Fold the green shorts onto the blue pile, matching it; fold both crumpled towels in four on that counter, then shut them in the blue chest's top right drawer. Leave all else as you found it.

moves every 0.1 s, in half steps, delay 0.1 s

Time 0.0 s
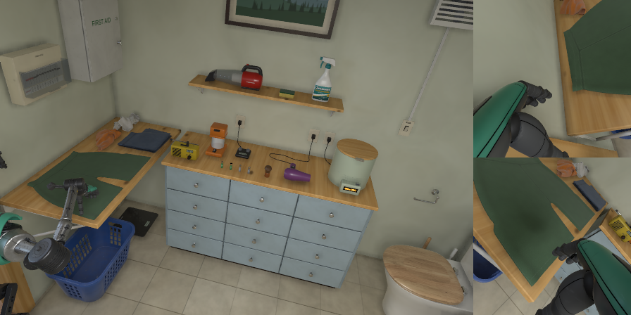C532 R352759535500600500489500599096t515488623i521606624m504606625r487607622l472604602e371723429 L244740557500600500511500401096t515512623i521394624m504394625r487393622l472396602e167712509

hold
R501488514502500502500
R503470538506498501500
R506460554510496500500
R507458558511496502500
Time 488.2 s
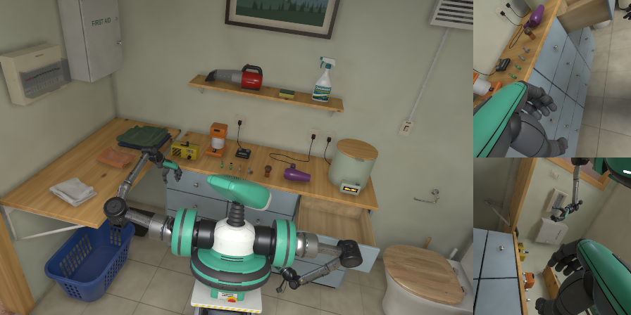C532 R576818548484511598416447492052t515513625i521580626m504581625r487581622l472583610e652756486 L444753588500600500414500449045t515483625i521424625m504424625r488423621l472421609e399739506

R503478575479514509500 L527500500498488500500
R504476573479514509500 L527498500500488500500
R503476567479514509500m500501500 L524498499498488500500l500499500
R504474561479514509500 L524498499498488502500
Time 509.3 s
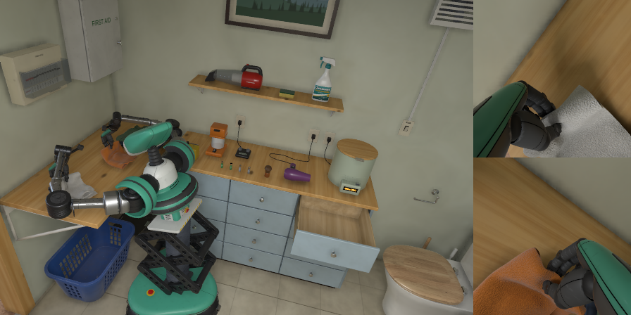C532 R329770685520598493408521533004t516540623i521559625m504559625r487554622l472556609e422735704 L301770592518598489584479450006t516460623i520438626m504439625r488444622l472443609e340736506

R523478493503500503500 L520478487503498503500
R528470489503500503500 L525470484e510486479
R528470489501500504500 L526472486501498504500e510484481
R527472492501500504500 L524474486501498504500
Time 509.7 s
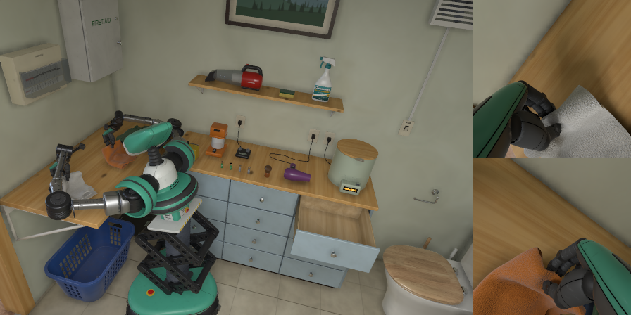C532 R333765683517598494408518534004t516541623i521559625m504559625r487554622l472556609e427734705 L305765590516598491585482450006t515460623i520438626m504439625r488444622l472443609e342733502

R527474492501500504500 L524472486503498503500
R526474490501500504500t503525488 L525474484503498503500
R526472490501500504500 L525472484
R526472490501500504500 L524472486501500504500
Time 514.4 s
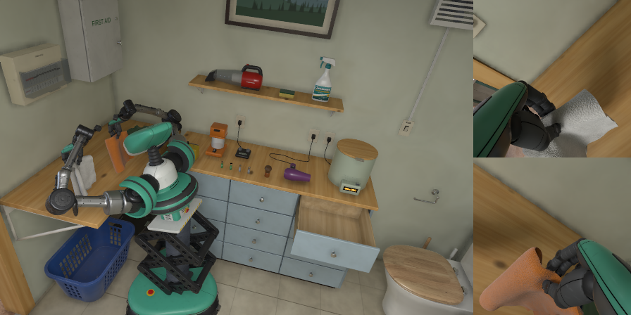C532 R355729647505600498406505534003t517541623i523560625m504559626r487553622l472555609e424717700 L330729576505600498594495467006t515460623i520438626m504439626r487444622l472443609e350720493

hold
hold
hold
hold
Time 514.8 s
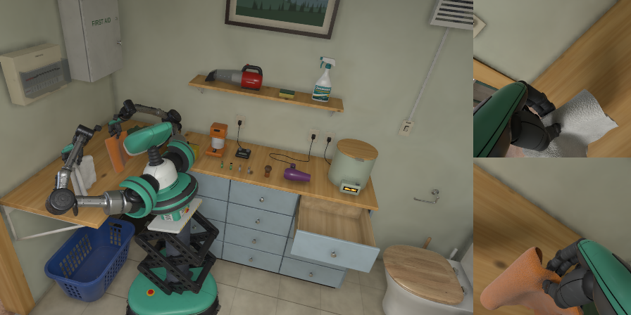C532 R355729647505600498406505534003t517541623i523560625m504559626r487553622l472555609e424717700 L330729575505600498594495467006t515460623i520438626m504439626r487444622l472443609e350720493

hold
hold
hold
hold
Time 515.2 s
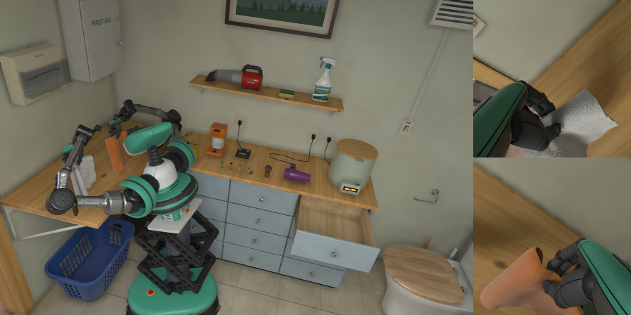C532 R355729647505600498406505534003t517541623i523560625m504559626r487553622l472555609e424717700 L330729575505600498594495467006t515460623i520438626m504439626r487444622l472443609e350720493

hold
hold
hold
hold
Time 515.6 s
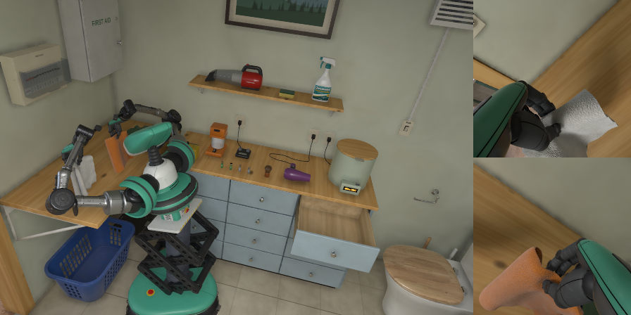C532 R355729647505600498406505534003t517541623i523560625m504559626r487553622l472555609e424717700 L330729575505600498594495467006t515459623i520438626m504439626r487444622l472443609e350720493

hold
hold
hold
hold
hold
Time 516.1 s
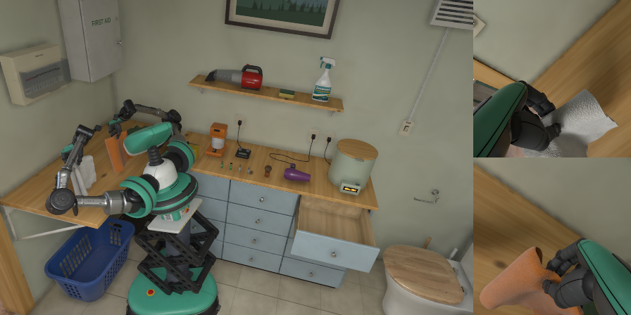C532 R355729647505600498406505534003t517541623i523560625m504559626r487553622l472555609e424717700 L330729575505600498594495467006t515459623i520438626m504439626r487444622l472443609e350720493

hold
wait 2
B498500497
B493500490
B488500482
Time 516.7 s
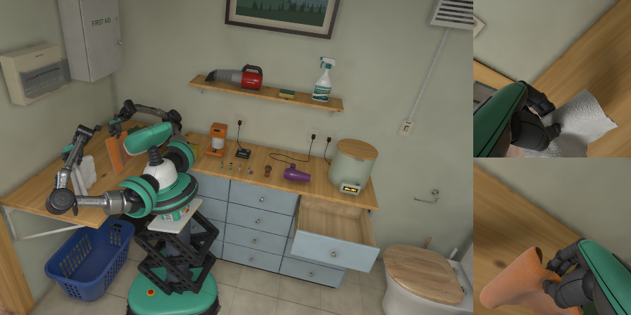C532 R356729648505600498406505535003t517541623i523560625m504559626r487553622l472555609e427717700 L330729577505600498594494465006t515459623i520438626m504439626r487444622l472443609e350720494

B483500475
B478500468
B473500460
B468500453
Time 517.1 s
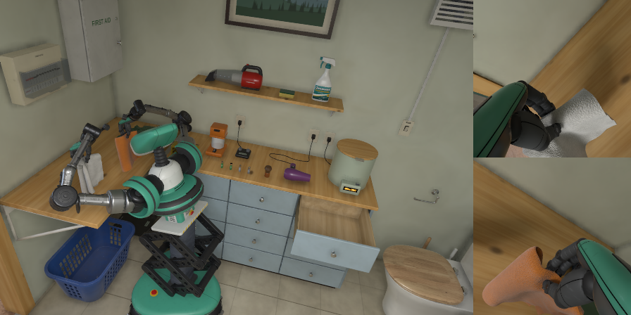C532 R376729654505600498411505545003t516541623i523559625m504559626r487553622l472555609e447717698 L342729586505600498589494455006t515459623i520438626m504439626r487444622l472443609e351720501

B464500447
B461500441
B457501436
B453502432
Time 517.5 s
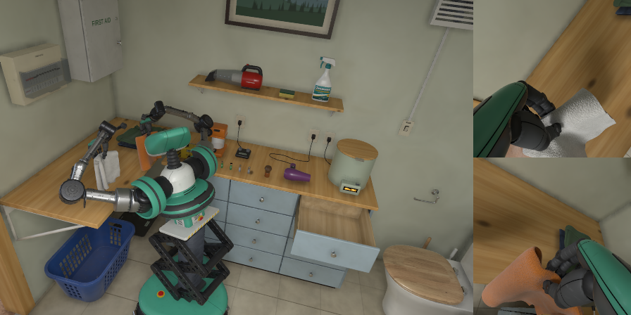C532 R408729659504600497421505561003t516541623i523559625m504559626r487553622l472555609e485717689 L362729599504600496579494439006t516459623i520438626m504439626r487445622l472443609e355720512

B451502427
B449501424
B446501421
B445502419
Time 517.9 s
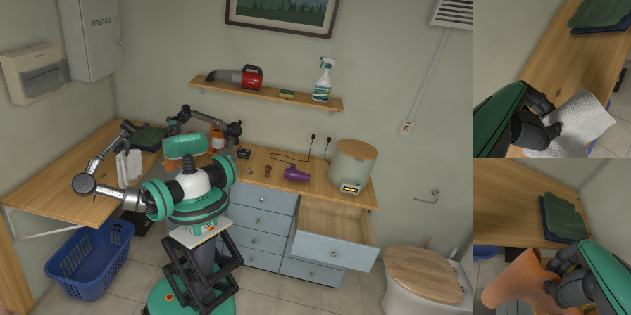C532 R450729657503600496437505578003t515541623i523559625m504559626r487553622l472555609e530717668 L391729608503600496563494422006t517459623i520438626m504439626r488445622l472443609e364720526

B445503418
B444502417
B444502417
B445502419
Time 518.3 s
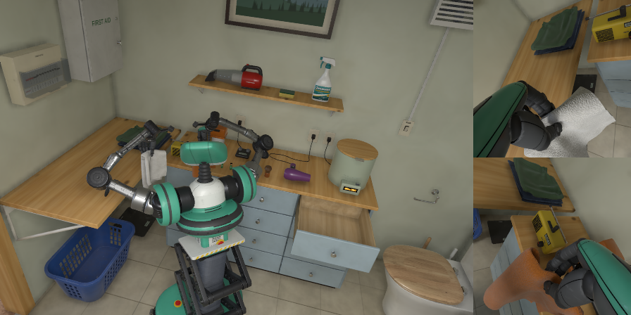C532 R487729645502600495456505590003t514541622i523559625m504559626r487554622l472555609e573717634 L419729611502600495544494410006t517459623i519438626m504440625r488445622l472443609e376720538

B446502421
Rt505526488 B448502423
Ri497484494 B450502426
B453501430
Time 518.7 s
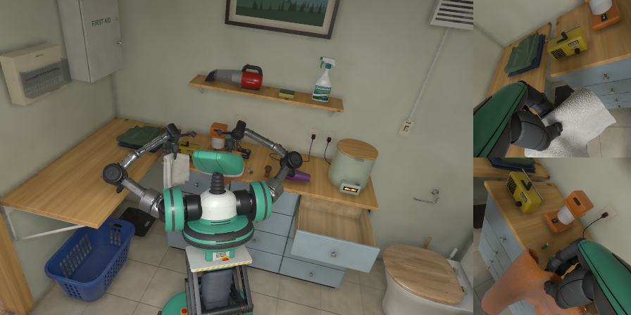C532 R527729621501600495481505598003t513541623i522559625m504560626r487554622l472555609e604717593 L452729606501600495519495402006t518459623i519438626m504440625r488446622l472443609e390720546

R498500500r500499499 B456501434
Ri499483493m500488495r500498499 B459501439
Rl500499500 B463501445
B467500452
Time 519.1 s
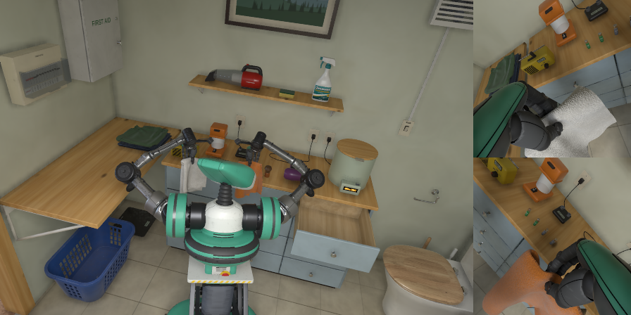C532 R548729601500600495497505600003t512541623i521558625m504560626r487553622l472554609e622718557 L472729599500600495503495400005t518459623i519438626m504440625r488446622l472443609e402720550

B471500458
B476500465
B482500472
B487500479
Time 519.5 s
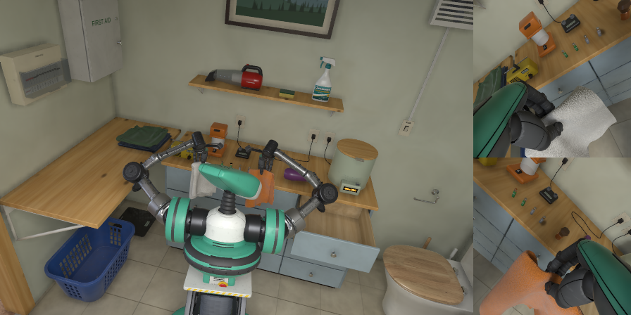C532 R561729585500600495509505599003t512541623i521558625m503560626r487553622l472554609e628718534 L485729591499600495491495401005t519459623i519438626m504440625r488446622l472443609e410720552

B491500487
hold
B500496498
B502489497
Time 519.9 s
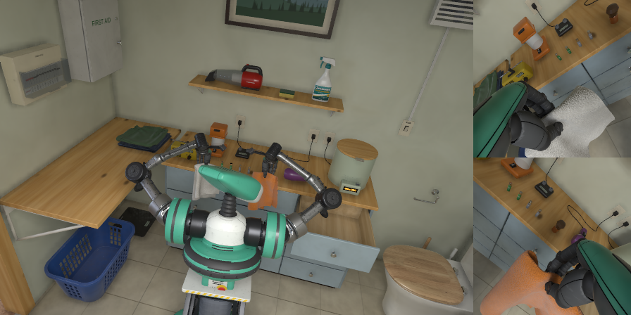C532 R562729583500600495511505599003t512541623i521558625m503560626r487553622l472554609e630718528 L487729590500600495490495401005t519459623i519438626m504440625r488446622l472443609e412720552

B502482495
B503475493
B504468490
B505461488
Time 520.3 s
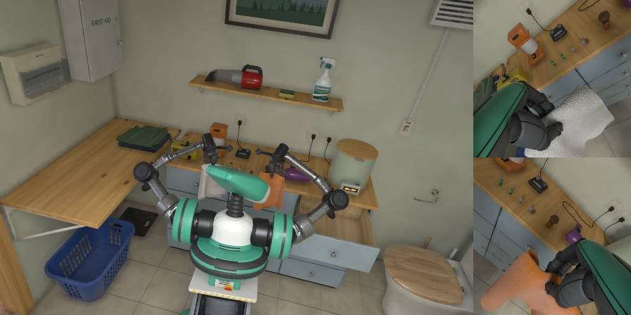C532 R578729582500600495513505599003t512541623i521558625m503560626r487553622l472554609e642717526 L503729591500600495487495401005t519459623i519438626m504440625r488446622l472443609e424720554

B505455486
B506449485
B507445483
B507440481
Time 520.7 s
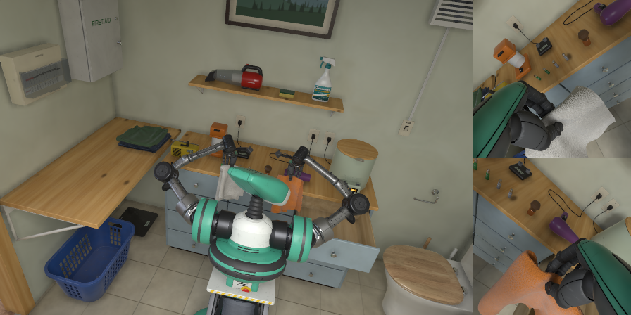C532 R607729579499600495518505598003t511541623i521558625m503560626r487553622l472554609e666717520 L532729592499600495482495402005t519459623i519438626m504440625r488446622l472443609e450720558

B507436480
B507433480
B507432479
B507430478
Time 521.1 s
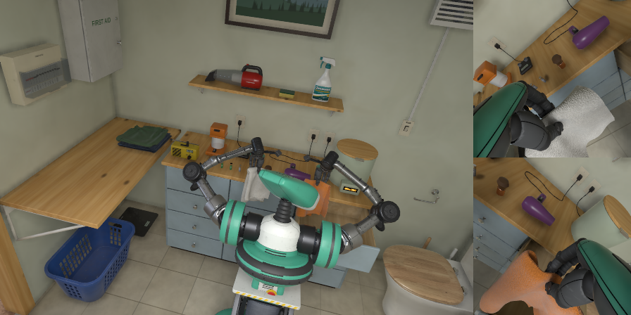C532 R643729572499600495524505597003t511541623i521557625m503560626r487553622l472554609e698718510 L569729590499600495476495403005t519459623i519438626m504441625r488446622l472443609e484720562

B508430478
B508430478
B507431479
B507433480
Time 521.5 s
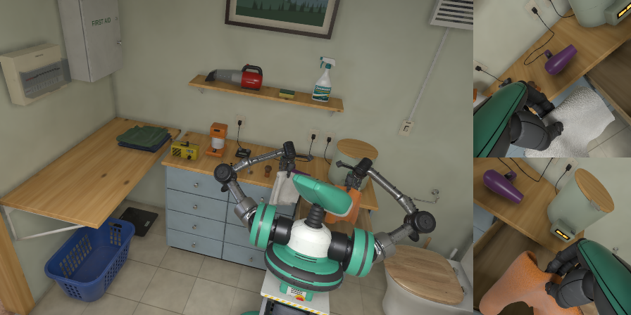C532 R680729563498600495531505595003t511541623i521557625m503560626r487553622l472554609e730718497 L607729586498600495470494405005t519459623i519438626m504441625r488446622l472443609e521720563

B507436480
B507440481
B506444482
B505449484
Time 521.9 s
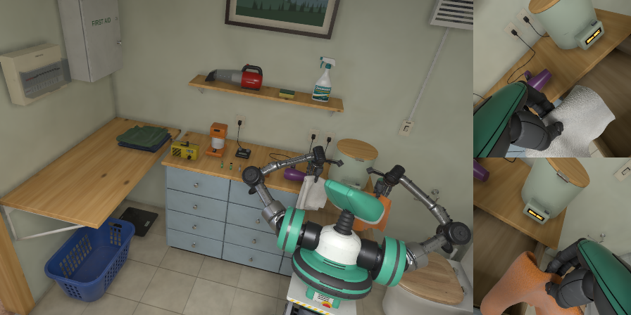C532 R707729554498600495535505593003t511541623i521557625m503560626r487553622l472554609e758718484 L636729581498600495465495407005t519459623i519438626m504441625r488446622l472443609e553720563

B505454486
B505460488
B504467490
B503474492
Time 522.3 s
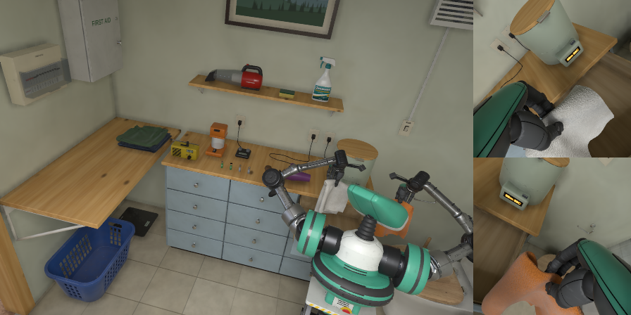C532 R730729546498600495539505592003t511541623i521557625m503560626r487553622l472554609e776718475 L660729576498600495461495408005t520459623i519438626m504441625r488446622l472443609e574720561

B502481494
B501488496
hold
hold
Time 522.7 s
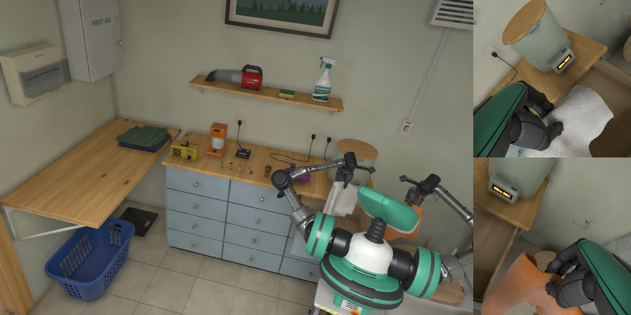C532 R735729544498600495540505591003t511541623i521557625m503560626r487553622l472554609e782718472 L665729574498600495460495408005t520459623i519438626m504441625r488446622l472443609e581720560

hold
hold
hold
hold
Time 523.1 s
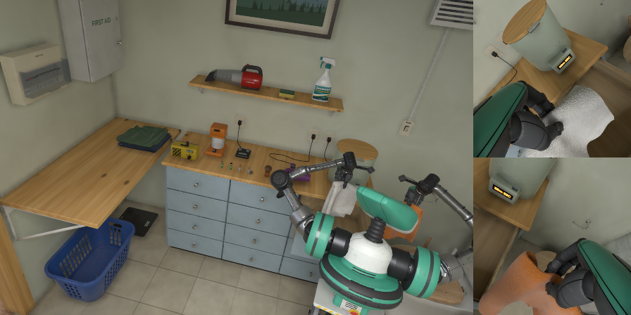C532 R734729544498600495540505591003t511541623i521557625m503560626r487553622l472554609e782718472 L664729574498600495460495408005t520459623i519438626m504441625r488446622l472443609e581720560

hold
hold
hold
hold
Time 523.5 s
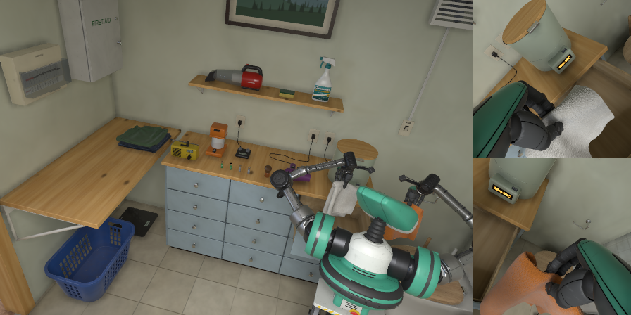C532 R734729544498600495540505591003t511541623i521557625m503560626r487553622l472554609e782718472 L664729574498600495460495408005t520459623i519438626m504441625r488446622l472443609e581720560

hold
hold
hold
hold
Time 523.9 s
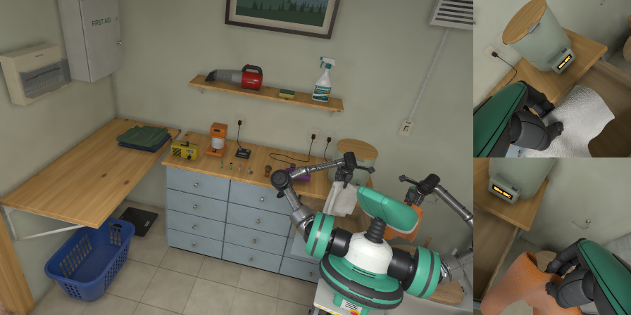C532 R734729544498600495540505591003t511541623i521557625m503560626r487553622l472554609e782718472 L664729574498600495460495408005t520459623i519438626m504441625r488446622l472443609e581720560

hold
hold
hold
hold
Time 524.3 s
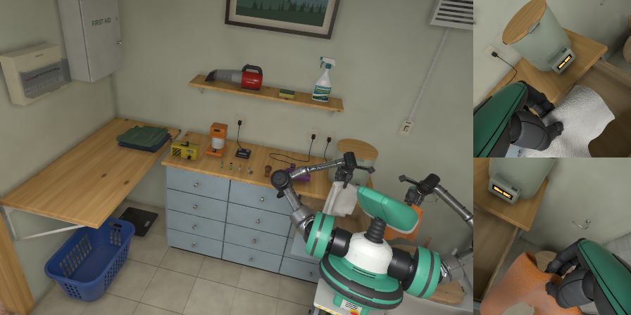C532 R734729544498600495540505591003t511541623i521557625m503560626r487553622l472554609e782718472 L664729574498600495460495408005t520459623i519438626m504441625r488446622l472443609e581720560

hold
hold
hold
hold
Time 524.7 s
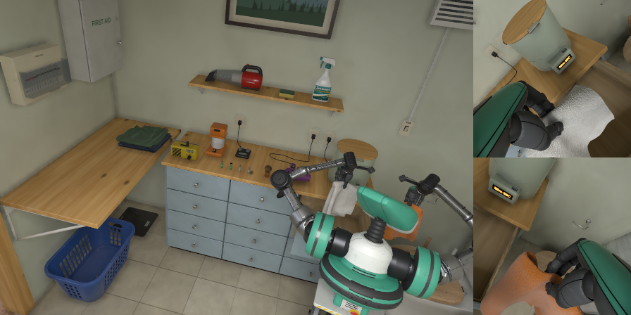C532 R734729544498600495540505591003t511541623i521557625m503560626r487553622l472554609e782718472 L664729574498600495460495408005t520459623i519438626m504441625r488446622l472443609e581720560

hold
hold
hold
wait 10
R498500502500488500500 L492500512500510500500
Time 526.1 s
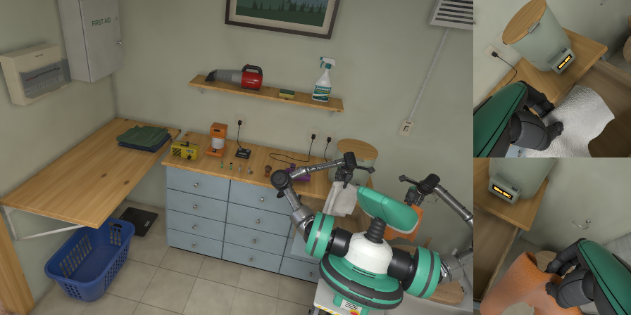C532 R734729544498600495540505591003t511541623i521557625m503560626r487553622l472554609e782718472 L664729574498600495460495408005t520459623i519438626m504441625r488446622l472443609e581720560

R499500506500476500500 L485500526500518500500
R500498508500472500500 L482500531500522500500
R498500509500470500500t507527487 L484500528500522500500
R497500507500470500500 L486500528500522500500l500501500
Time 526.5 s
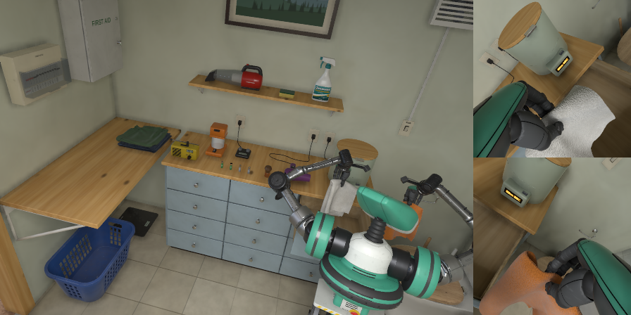C532 R734729546499600495521505598003t511541623i521557625m503560626r487553622l472554609e783720471 L661729580497600495447494416005t520459623i519438626m504441625r488446622l472443609e577724559

R499498506500472500500 L485500526502522500500
R499500506500472500500 L483500526502522498500
R499500506500470502500t507527487 L485500526500522498500
R500500508500470502500 L488502527500522500500
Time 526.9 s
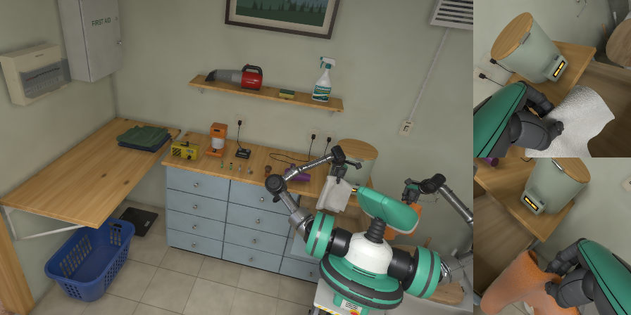C532 R734729548500600495499505600003t512541623i521558625m503560626r487552622l472554609e784723471 L658729586497600496433495426005t520459623i519438626m504441625r488446622l472444609e574727558

R500500508500472500500 L487502525500520500500
R500500508500472500500 L487502525500520500500
R497498507502472500500e500502500 L487500524500522500500
R497498507502472500500 L489502523500522500500
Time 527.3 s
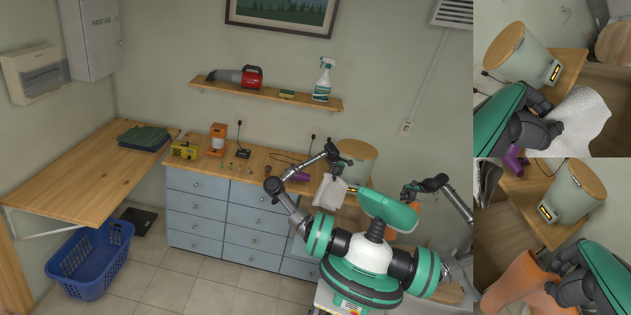C532 R734729549501600495477505597003t513541623i522558625m503560626r487552621l472554609e784724472 L655730592496600496422495438004t521459623i519438626m504441625r488446622l472444609e573729558

R499498506500472500500 L491502523502522500500
R497500507500470500500 L491502523502522500500
R497500507500470500500 L491502523500522500500e500498500
R500500508500472500500 L491502523500522500500t498475488
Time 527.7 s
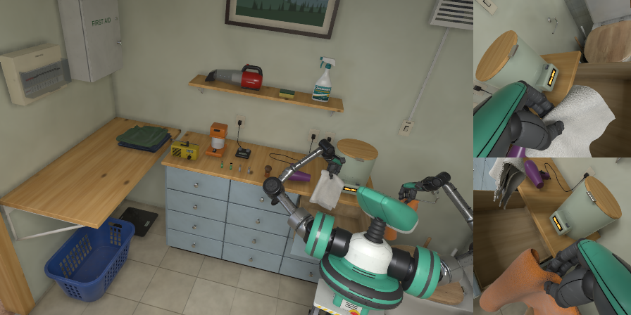C532 R733729551503600496458505591003t514541623i522558625m503560626r487552621l472554609e784726474 L653731597496600498414495450004t521459623i519438626m504442625r488446622l472444609e573730558

R499500506500472500500 L492502520500522500500
R499502506500470500500 L492504520500522500500
R500500508500470500500 L493502522500522500500i501519493
R498500509500472500500 L492504520500524500500
